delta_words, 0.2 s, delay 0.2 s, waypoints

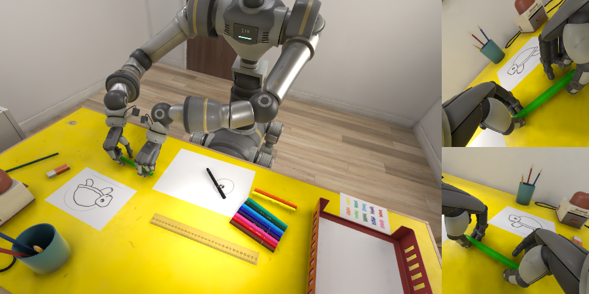R -279 575 539, 41 90 -16, -42 3 -91, 15, tips 13 20 104, 13 60 106, 5 36 62, -8 34 56, -18 33 50. L -197 577 494, 0 100 0, 44 0 90, 7, tips 12 -29 104, 20 -49 106, 5 -50 104, -8 -36 47, -18 -35 43. Camera 1330, 6 67 74, 100 -9 0

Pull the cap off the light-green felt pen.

R down 7 tipaway 0 close 1t500500500i500500500m500500500r500500500l500500500 L down 9 away 1 close 7t502487495i499507497m500505498r500500500l501501501
